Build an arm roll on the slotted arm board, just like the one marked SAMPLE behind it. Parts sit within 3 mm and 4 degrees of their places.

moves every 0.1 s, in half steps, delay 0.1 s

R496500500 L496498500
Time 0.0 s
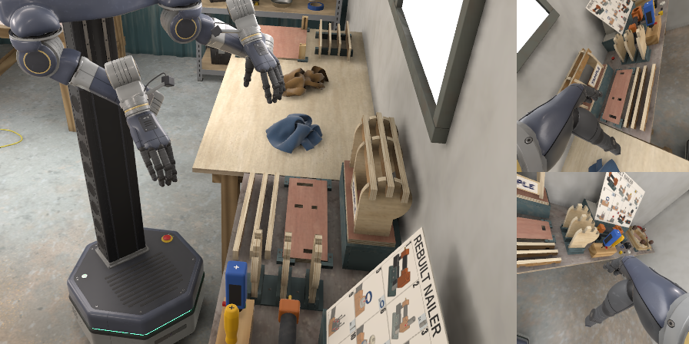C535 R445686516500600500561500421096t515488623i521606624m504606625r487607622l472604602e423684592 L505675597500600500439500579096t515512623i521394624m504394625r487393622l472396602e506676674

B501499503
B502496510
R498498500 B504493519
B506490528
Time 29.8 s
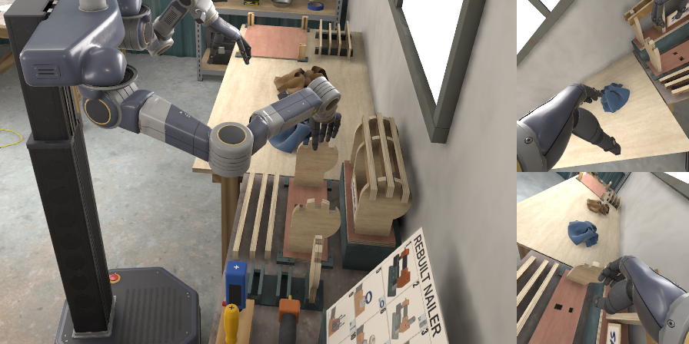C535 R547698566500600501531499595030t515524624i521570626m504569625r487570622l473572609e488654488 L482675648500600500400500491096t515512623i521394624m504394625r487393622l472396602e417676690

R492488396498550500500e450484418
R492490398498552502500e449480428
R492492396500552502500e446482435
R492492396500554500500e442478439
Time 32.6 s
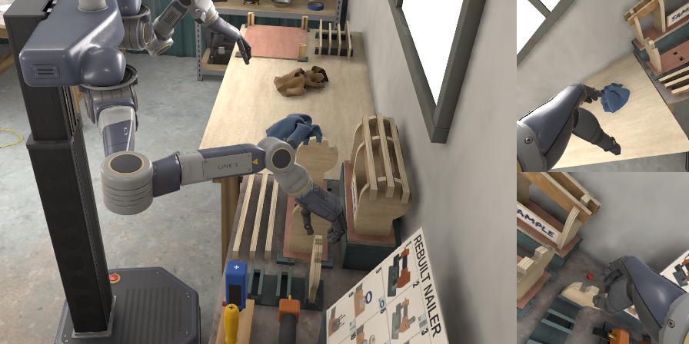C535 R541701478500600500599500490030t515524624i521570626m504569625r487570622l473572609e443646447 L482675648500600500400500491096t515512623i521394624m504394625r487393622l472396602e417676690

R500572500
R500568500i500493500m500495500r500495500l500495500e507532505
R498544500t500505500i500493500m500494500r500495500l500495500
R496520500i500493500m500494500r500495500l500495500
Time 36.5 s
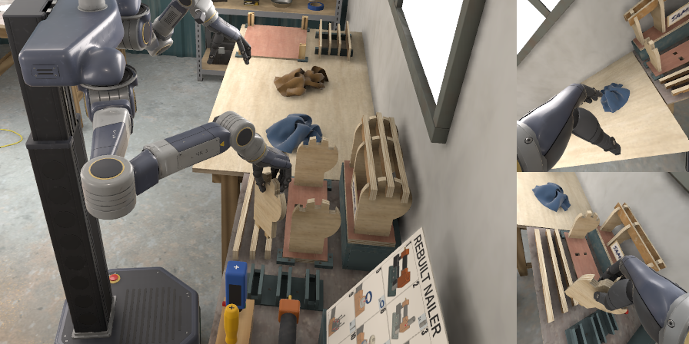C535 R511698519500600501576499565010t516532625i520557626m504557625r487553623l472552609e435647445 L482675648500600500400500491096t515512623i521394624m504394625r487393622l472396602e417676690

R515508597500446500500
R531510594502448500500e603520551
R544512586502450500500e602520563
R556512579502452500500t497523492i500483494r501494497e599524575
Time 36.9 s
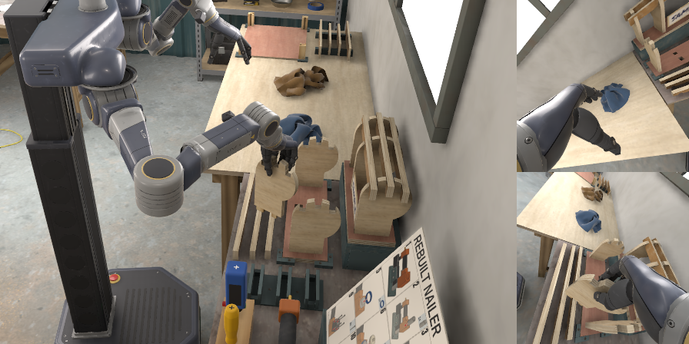C535 R517700540499600501544499590010t516532625i520557626m504557625r487553623l472552609e456652453 L482675648500600500400500491096t515512623i521394624m504394625r487393622l472396602e418676690

R565514570502454500500e592522584
R572516564500458500500e585518592
R576522557500462498500i498485494e576516599
R575526549502466498500e564510601
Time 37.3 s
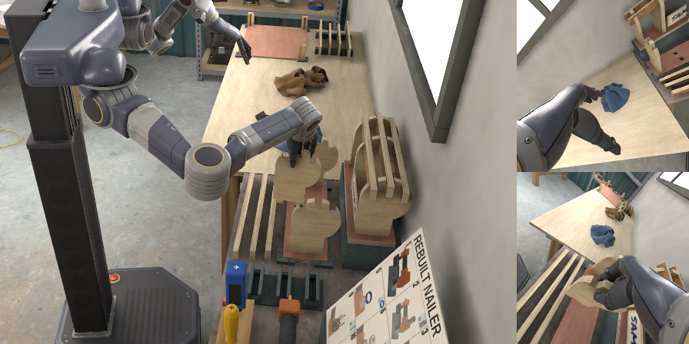C535 R532704555498600501511499599010t515531625i523555626m504556625r487553622l472553609e477656471 L482675649500600500400500491096t515512623i521394624m504394625r487393622l472396602e417676690

R559528535502480498500
R540526518500492498500
R523518506
R508510501
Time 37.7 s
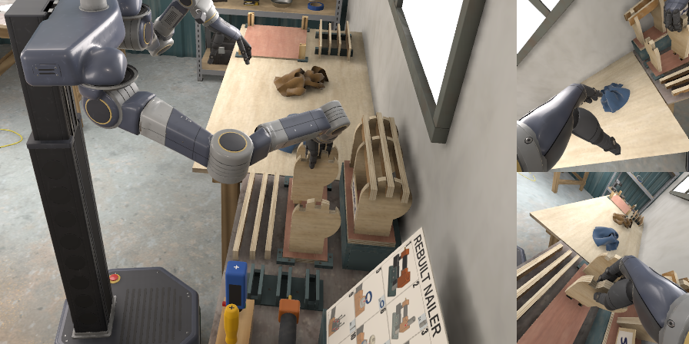C535 R544711563497600502497498600010t515531625i522555626m504556625r487553622l472553609e488658488 L482675649500600500400500491096t515512623i521394624m504394625r487393622l472396602e417676690

R502504498
hold
hold
Rm500501500
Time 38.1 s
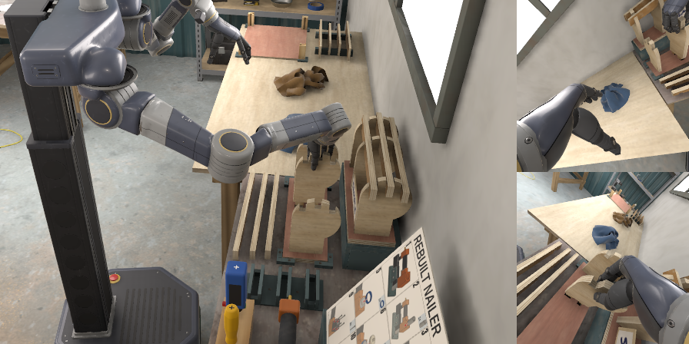C535 R545712563498600502497498600010t515531625i522555626m504556625r487553622l472553609e488659490 L482675649500600500400500491096t515512623i521394624m504394625r487393622l472396602e417676690

hold
hold
Rm500495497
R498496496
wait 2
Rm501498499
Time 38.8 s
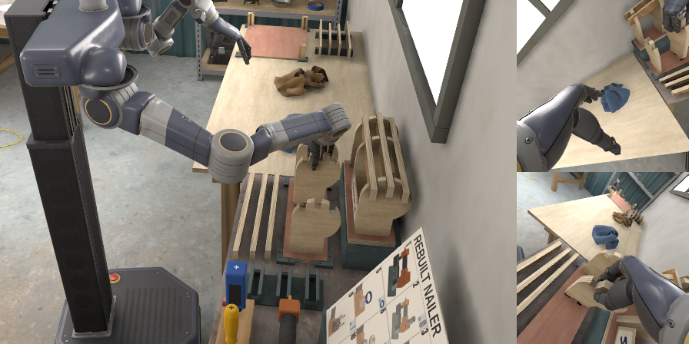C535 R545712562498600502498498600010t515531625i522555626m504555624r487553622l472553609e488659490 L482675649500600500400500491096t515512623i521394624m504394625r487393622l472396602e417676690

hold
R496500500498504500500
R494502503496510500500
R496502502494510501500
hold
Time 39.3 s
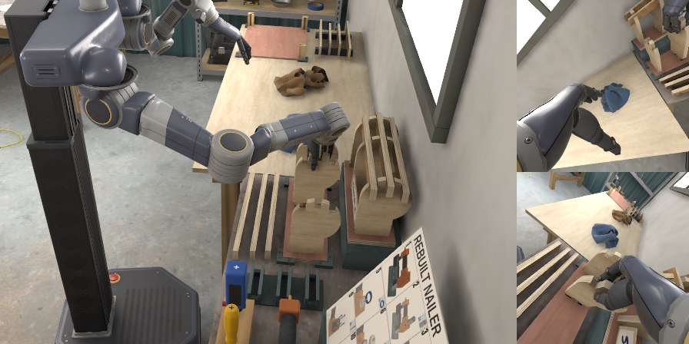C535 R545712563498600500501500600010t515531625i522555626m505556624r487553622l472553609e488659489 L482675649500600500400500491096t515512623i521394624m504394625r487393622l472396602e417676690

R498502498
R498506498
R498510498
R496510500
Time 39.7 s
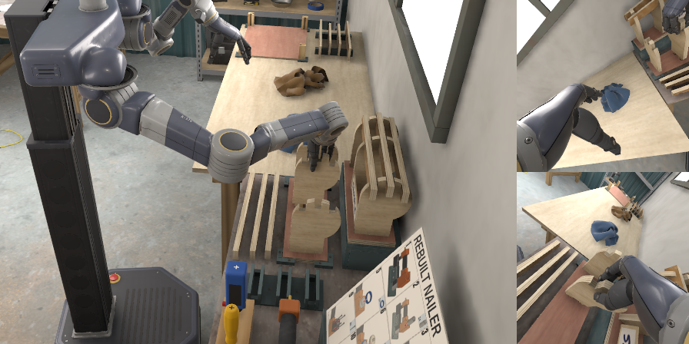C535 R545713563498600498503502600010t515531625i522555626m505556624r487553622l472553609e488659490 L482675649500600500400500491096t515512623i521394624m504394625r487393622l472396602e417676690

R496508500
R498508498
R498508498i498485493m500498500r502493497
R498508500
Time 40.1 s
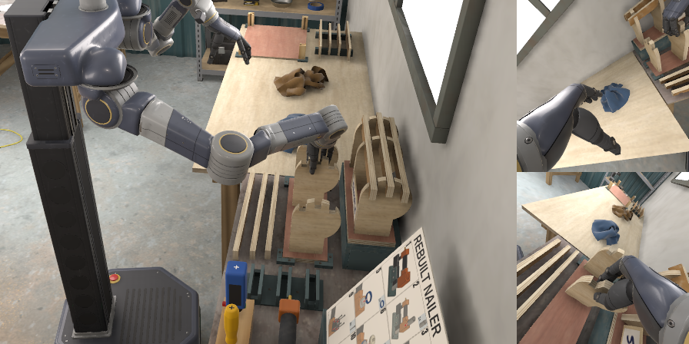C535 R545716563498600498503502600010t515531625i522555626m505556624r487553622l472553609e488660490 L482675649500600500400500491096t515512623i521394624m504394625r487393622l472396602e417676690

R498506498
R498502498
hold
hold
